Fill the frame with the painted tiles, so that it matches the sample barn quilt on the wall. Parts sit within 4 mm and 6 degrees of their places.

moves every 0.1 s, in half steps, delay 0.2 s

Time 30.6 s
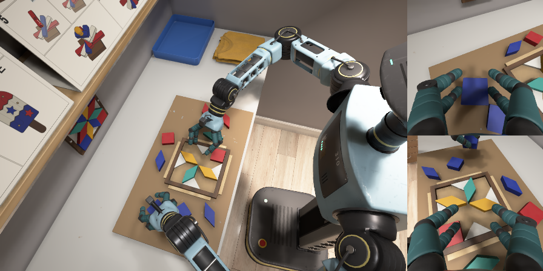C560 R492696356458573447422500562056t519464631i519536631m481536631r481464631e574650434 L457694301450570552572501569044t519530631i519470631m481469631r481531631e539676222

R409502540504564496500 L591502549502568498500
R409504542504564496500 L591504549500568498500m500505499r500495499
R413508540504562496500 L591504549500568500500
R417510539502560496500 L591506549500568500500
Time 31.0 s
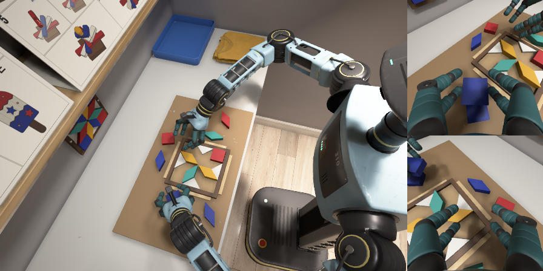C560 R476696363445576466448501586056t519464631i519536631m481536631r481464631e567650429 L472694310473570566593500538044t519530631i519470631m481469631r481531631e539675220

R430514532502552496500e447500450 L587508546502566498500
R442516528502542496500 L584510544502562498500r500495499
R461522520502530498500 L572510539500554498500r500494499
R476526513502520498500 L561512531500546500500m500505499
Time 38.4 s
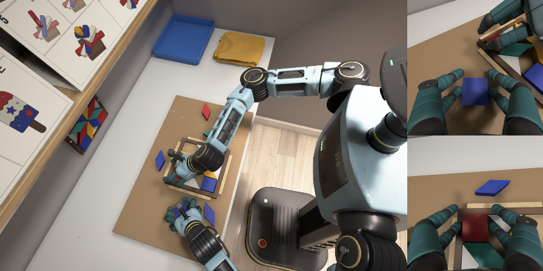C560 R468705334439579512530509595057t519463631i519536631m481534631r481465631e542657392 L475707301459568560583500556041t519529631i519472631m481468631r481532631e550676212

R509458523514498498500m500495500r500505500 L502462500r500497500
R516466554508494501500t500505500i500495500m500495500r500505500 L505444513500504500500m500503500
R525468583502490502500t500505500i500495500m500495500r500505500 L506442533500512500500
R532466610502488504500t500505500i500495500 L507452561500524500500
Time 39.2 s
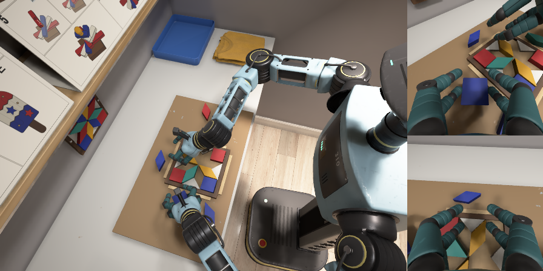C560 R473693353437576514522500598038t519473631i519527631m481526631r481474631e547651407 L475696311468568566590500544044t519530631i519470631m481469631r481531631e543676217

R545454652502482504500 L518492659500566500500
R545452652502484504500 L518498659502566502500
R543452650501484506500 L517506653502564502500m500504499r500495499
R543452646501484506500 L516510637502558502500
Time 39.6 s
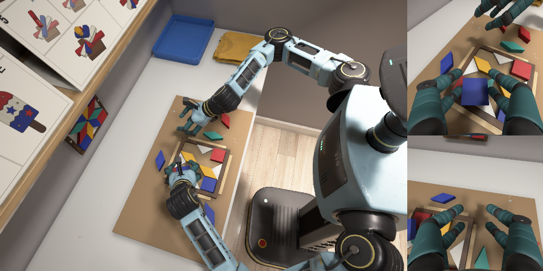C560 R480686377433574508512500599038t519473631i519527631m481527631r481473631e564646428 L478694336493569573599499510044t519530631i519470631m481469631r481531631e531678236

R542454640501484506500 L515516612500548502500
R538458625500484504500 L512518584500536500500m500505500r500495500
R532464604500486504500 L507518557500524500500
R523472579500490504500 L504516531
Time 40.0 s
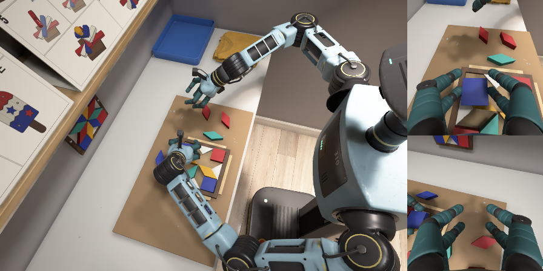C560 R486679401431572501502500600038t519473631i519527631m481527631r481473631e587641440 L481696358517568571597500478044t519530631i519470631m481469631r481531631e523673260

R516480554 L500510514
R510488531 L500504502502502502500m500506499
Lr500494499
hold
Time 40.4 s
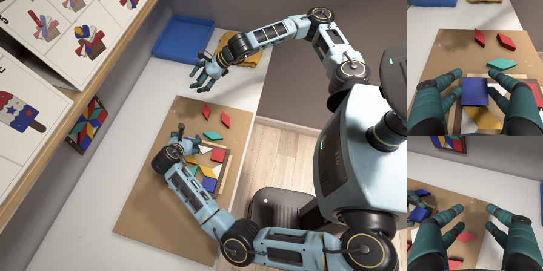C560 R490674414429571497497501600038t519473631i519527631m481527631r481473631e600639443 L481699364523568570595499470044t519530631i519470631m481469631r481531631e522669270

hold
hold
Lm500506499
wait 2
R501498494 L502498496r500493499
R501498492 L503498494m500507499
hold
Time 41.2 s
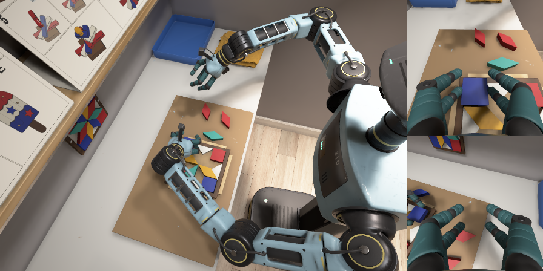C560 R490674415429571497497501600038t519473631i519527631m481527631r481473631e601638443 L481699364522568570595500469044t519530631i519470631m481469631r481531631e522669270

hold
hold
hold
L502508496500500502500
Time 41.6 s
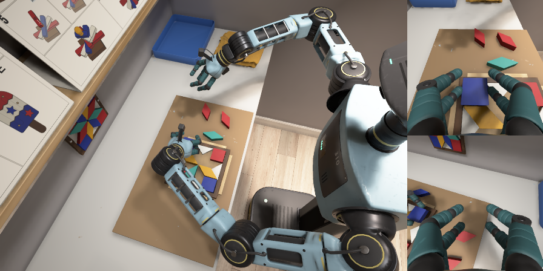C560 R490674415429571497497501600038t519473631i519527631m481527631r481473631e601638443 L481699363522568570595500469044t519530631i519470631m481469631r481531631e522670269

L505518495502498504500
L505520493501498506500
L505518491503500508500r500492498
L505516491503500508500
L505516495503500508500m500508498
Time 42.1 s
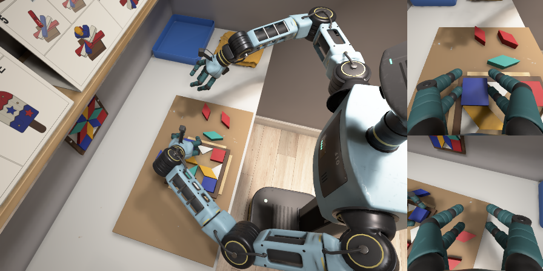C560 R490674415429571497497501600038t519473631i519527631m481527631r481473631e601638443 L481701363521568570595502470044t519530631i519470631m481469631r481531631e522671268

L500514496501500506500
L498508500502500504500t500506500i500494500m500502499r500499499
Li500493500m500500499r500500499
L500500500t500506500m500499499r500501499
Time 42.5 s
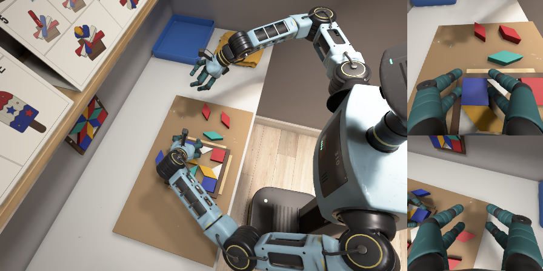C560 R490674415429571497497501600038t519473631i519527631m481527631r481473631e601638443 L482704362518568571595507470044t519530631i519470631m481469631r481530631e523673266

Lm500499500r500501500
Lm500498500r500502500
Lm500497501r500502501
L502496498m500496501r500503501
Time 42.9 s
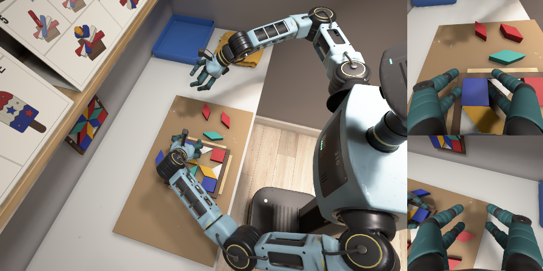C560 R490674415429571497497501600038t519473631i519527631m481527631r481473631e601638443 L481705363517568571595508470056t519536631i519464631m481468630r481532630e523673267

L500478498497500492500r500503500
L502458500496500485500t500495500i500505500m500505500r500495500
L515456512496498485500m500505500r500495500
L533462526499496492500t500495500
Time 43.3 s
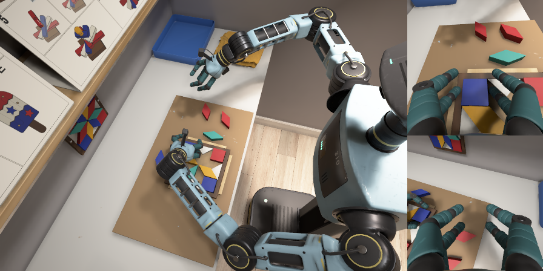C560 R490674415429571497497501600038t519473631i519527631m481527631r481473631e601638443 L481704363518568571595507470057t519537631i519464631m481465631r481535631e523673267

L557472547500492496500t500499500i500501500m500501500r500499500e510512515
L579476566502488498500t500494499i500508499m500509498r500492499e518522518
L599480582502484498500t500497500i500503500m500502500r500499500e523526527
L614486594502482500500t500492499i500511498m500512498r500489498
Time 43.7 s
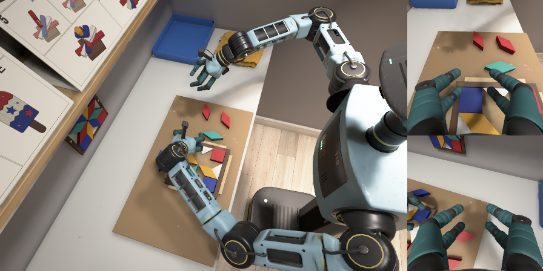C560 R490674415429571497497501600038t519473631i519527631m481527631r481473631e601638443 L485698367520568570596500472048t519532631i519468631m481469631r481531631e522671269

L619496598502482500500t500501501i500499501m500498501r500502501
L616504594502482500500
L599514580502486500500i500496501r500505501
L581518566502488500500t500501500
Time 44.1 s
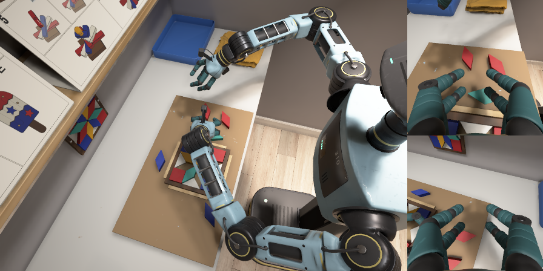C560 R490674415429571497497501600038t519473631i519527631m481527631r481473631e601638443 L502696382514568572598500481035t519526631i519475630m481476630r481524630e526675274

L559522545502492500500
L539522529502494500500
L522516515
hold
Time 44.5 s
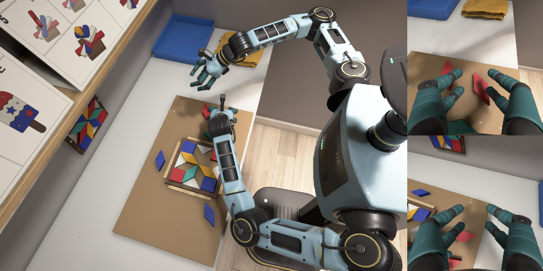C560 R490674415429571497497501600038t519473631i519527631m481527631r481473631e601638443 L516698394508568573599500489042t519529631i519471631m481472631r481529631e530677281

hold
hold
hold
L502514498
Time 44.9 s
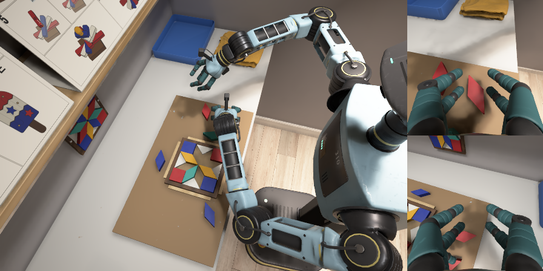C560 R490674415429571497497501600038t519473631i519527631m481527631r481473631e601638443 L518701396507567574600500490042t519529631i519471631m481471631r481529631e532678282

L504528498e512514501
L504534498
L504526498t500495500i500505500m500506500r500495500
L502516496
Lt500495500i500505500r500495500
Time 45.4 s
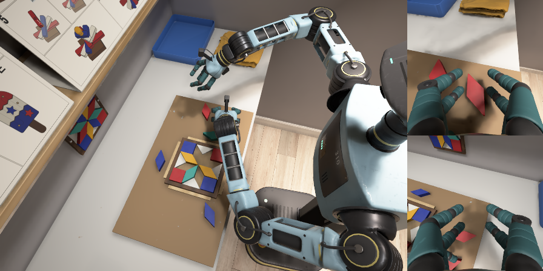C560 R490674415429571497497501600038t519473631i519527631m481527631r481473631e601638443 L519704396507567574600500490042t519529631i519471631m481471631r481529631e533680282

Lt500497499i500503499m500504499r500496499
L502494498t500492498i500511497m500512496r500488497
L502474498t500499500i500502500m500501500r500498500
L500450496i500500501r500498500
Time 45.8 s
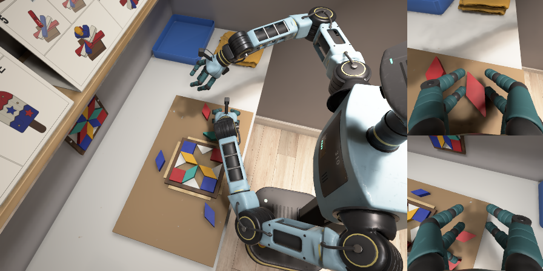C560 R490674415429571497497501600038t519473631i519527631m481527631r481473631e601638443 L519706396507567574600500490032t519524631i519476631m481476631r481525631e533681282

L494442481500502500500
L486446462500504500500r500497500
L473458434500506500500
R503500494 L464468411500508498500m500502499r500497500e482504433
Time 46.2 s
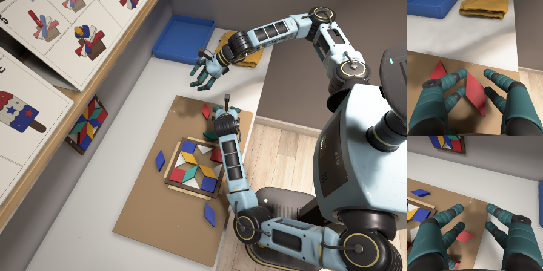C560 R490674415429571497497501600038t519473631i519527631m481527631r481473631e601638443 L519701396507567574599500490028t519522631i519478631m481476632r481524631e532679281

R506508481502506498500 L455476388500510498500m500503499
R510520463502516496500 L448482373500512500500r500497499
R517538438501532494500 L445490365500514500500
R524554416499544492500 L442494360500514500500m500503499r500496499
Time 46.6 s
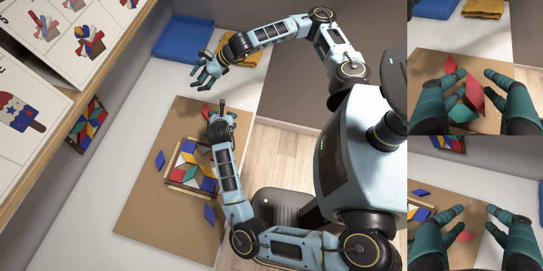C560 R490674414429571498498501600038t519473631i519527631m481527631r481473631e600638443 L513695383510567574599500486029t519522631i519478631m481476631r481524632e528679272

R530568395499556490500e400528478 L442500360500514500500m500504499e501498405
R536576381497564490500 L442504360500514500500r500496499
R538578378497568492500 L445508365500514500500
R538574382495566491500 L446512373500512500500
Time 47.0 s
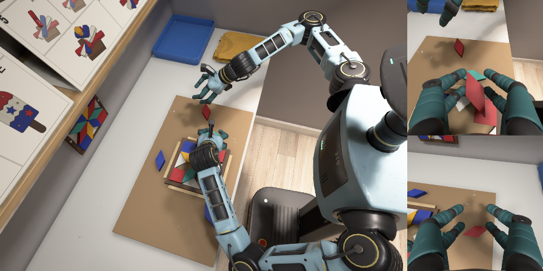C560 R494683403434574512519500598038t519473631i519527631m481527631r481473631e591642441 L504693361515567573598500479029t519522631i519478631m481476631r481524631e527679255

R534562397495558491500 L454514390500510500500
R528546415497546494500 L464516409500510498500m500505499
R521536440496534496500e434528442 L475518435r500496499
R517528460498522498500e456512461 L485518458r500495499
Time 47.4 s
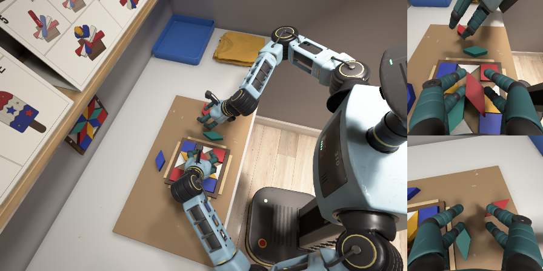C560 R499695384446578532552501585038t519473631i519527631m481527631r481473631e569650431 L495695341520567572596500473029t519522631i519478631m481476631r481524631e529678242

R510520479 L493512477m500505499
hold
Lm500506499
hold
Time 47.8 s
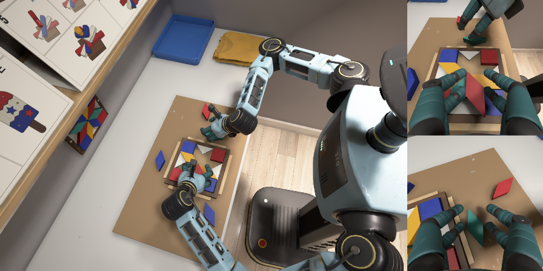C560 R502701376454579539565500576038t519473631i519527631m481527631r481473631e561653424 L492698332523566571595500470029t519522631i519478631m481476631r481524631e530677237

L502500500r500495498
hold
Lm500506498
Lr500494498
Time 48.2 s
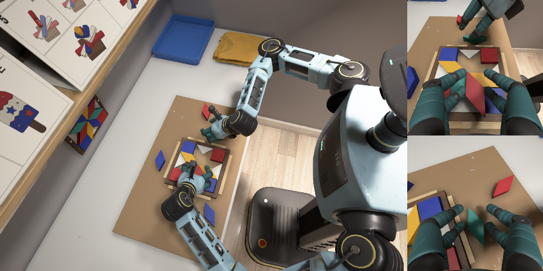C560 R502701376454579540565500576038t519473631i519527631m481527631r481473631e560653423 L492698331523567571595499470029t519522631i519478631m481476631r481524631e530677237

R502500502 L502500502r500494499
hold
R502500502
Lm500506499
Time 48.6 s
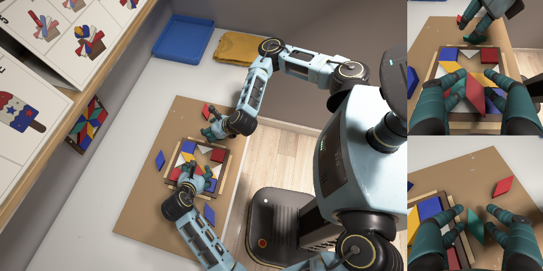C560 R502701376454579539565500576038t519473631i519527631m481527631r481473631e560653423 L492698332523567571595499470029t519522631i519478631m481477631r481524631e530677237

L502498500r500493499
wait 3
R502514500500500498500 L504506500500502502500m500507498r500493498
R502528500 L504512500
R504532498 L504514500
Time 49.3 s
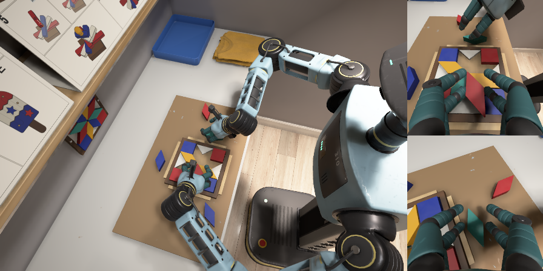C560 R502701376454579539565500576038t519473631i519527631m481527631r481473631e560653424 L491698332523567571595500470029t519522631i519478631m481476631r481523631e530677237

R504526498t500505500i500496500m500496500r500504500 L502508502
R502514498t500505499i500493499m500492498r500508498 L500502504
Rt500504500i500496500m500496500r500504500 L499500508m500508498
R502502500t500506499i500491498m500490498r500510498 L500502502510500497500
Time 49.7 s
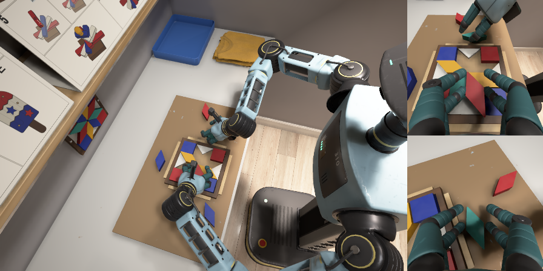C560 R503706376455580540565500576037t519473631i519527631m481527631r481473631e561655423 L492700332523567571595500469029t519522631i519478631m481477631r481523631e530678238

Rt500512496i500482494m500480493r500520493 L500504496523500493500
Rt500514495i500478491m500475490r500525490 L501506488533500490500
R502496498t500496501i500506502m500500501r500501500 L500506486536500488500t500506500i500494500m500502499r500498499
R502474498m500500501 L499502490527498491500t500507500i500493500m500500499r500500499
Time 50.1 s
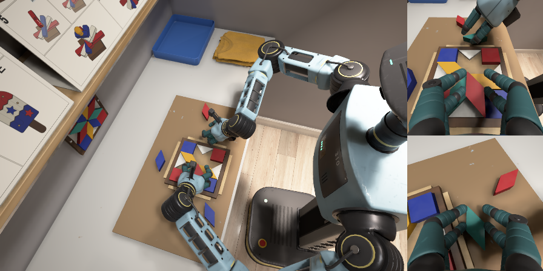C560 R503707376455580539565500576020t519481630i519517629m481523631r481477631e561655423 L491701333524563574595500469029t519522631i519478631m481477631r481523631e531679238

R502452498t500489504r500500501 Lm500499499r500501499
R499444494500492500500r500501500 Lm500499499r500502499
R495450487500482500500m500498499 L502496500m500498500r500502499
R493462475500466500500m500498499 L502478500m500497500r500503500
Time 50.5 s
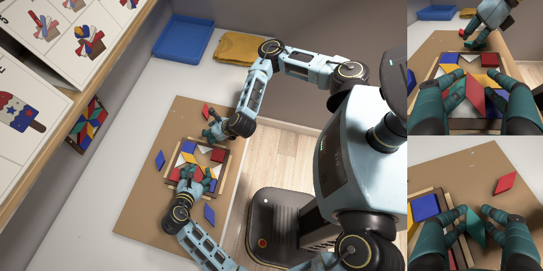C560 R503704376455580539565500576025t519479630i519520630m481525632r481476631e561654423 L491701331527549583595500469041t519529631i519472631m481475631r481524631e535682236

R490472467500454500500r500502499 L504460496498500502500m500496501r500503501
R487482456500442500500m500497499r500503499 L508464483494498503500r500503501
R486488450500434502500 L514480463485492504500
R484492446500430502500 L522492436475486507500
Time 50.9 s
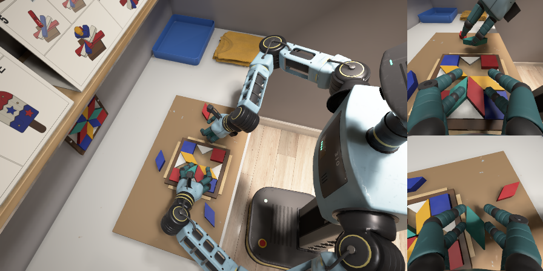C560 R501697373449580532553500585029t519477631i519523631m481524631r481476631e561651425 L491698331527549583595500470043t519529631i519471631m481473630r481527630e535682236

R484496444500428502500m500497499 L528494413467478508500e532472419
R484498444500426500500r500503499 L534496395459474509500
R486500444498426500500m500496499r500504499 L537502390455472507500
R486504446498430500500 L534510397459476505500
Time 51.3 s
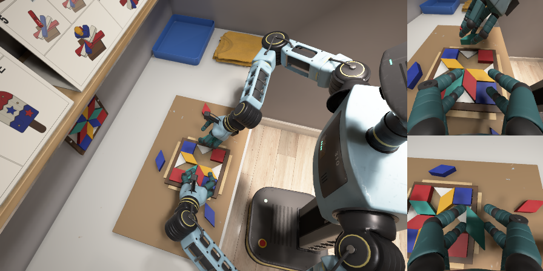C560 R498695364441580511518500598030t519477631i519523631m481524631r481476631e563649427 L494696323519559579597500476043t519529631i519471631m481471631r481529631e537678227

R488506450498434502500 L528516415465480504500
R489508458498442502500 L519522438474486501500
R490510467498452502500 L513524457482490500500
R493512477500466500500r500505499 L509520477
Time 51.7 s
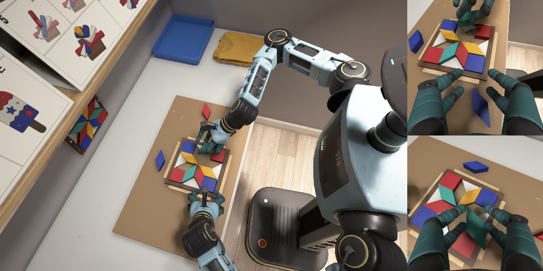C560 R496696354442580487478500598030t519477631i519523631m481524631r481476631e564648428 L498698306505576565600501491043t519529631i519471631m481471631r481529631e544671212

R498514484500478500500m500495499
R501510492500488500500
R502506496 L502500498498500500500
hold
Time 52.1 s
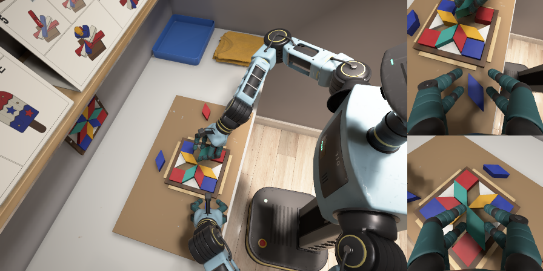C560 R494698349446580474457500590030t519477631i519523631m481524631r481476631e564648428 L500701300503581559600500495043t519529631i519471631m481471631r481529631e546668209

Rr500505499
hold
Rm500494499r500506499
R502506500 L502506502
R502518500 L502522502
R502526500500498500500 L504530502
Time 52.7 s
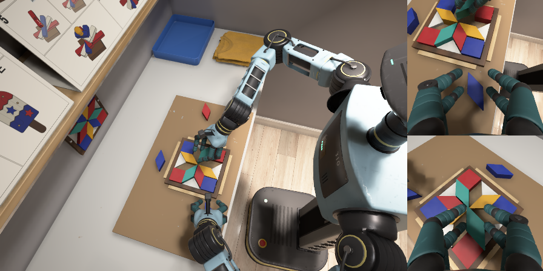C560 R494699349446580473455500589030t519477631i519523631m481524631r481476631e564648428 L500701300503581559600500495043t519529631i519471631m481471631r481529631e546668209

R502530500 L504530502
R504526502m500494499 L504520500t500495500i500505500m500505500r500495500
R507516505 L502510500
R509508507t500494500i500506500m500501499r500499499 Lt500495500i500505500m500505500r500495500
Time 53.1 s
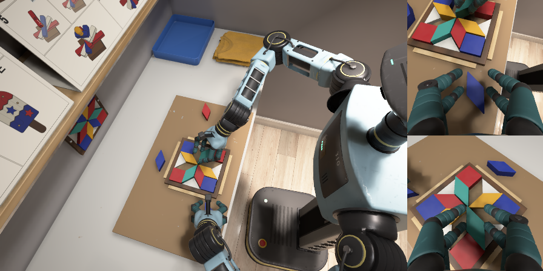C560 R494702348447580473454500589030t519477631i519523631m481524631r481476631e564650428 L500705300503581559600500495043t519529631i519471631m481471631r481529631e547669209

Rm500502499r500498499 Lt500497499i500505499m500504499r500496499
Rm500503499r500497499 Lt500492497i500513496m500513496r500487496
Ri500503500m500503500r500497500 Lt500486495i500522492m500522492r500478492
Rt500499500m500503500r500497500 Lt500486495i500522491m500524491r500476491
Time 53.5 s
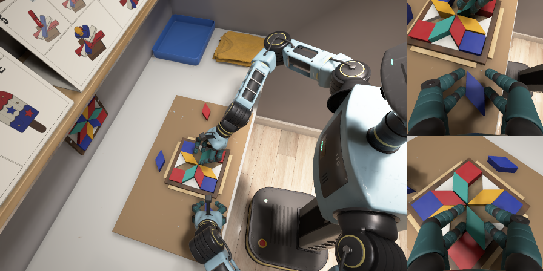C560 R495705349447580472454500589037t519473631i519526631m481525631r481475631e565651428 L500707300503581559600500495033t519524631i519476631m481475631r481525631e547670209

Rm500503501r500497501 Lt500505503i500492503m500500501r500500501
L502484500t500510504
L502460500i500483506
R502488500m500501500r500499500 L503446506500496500500
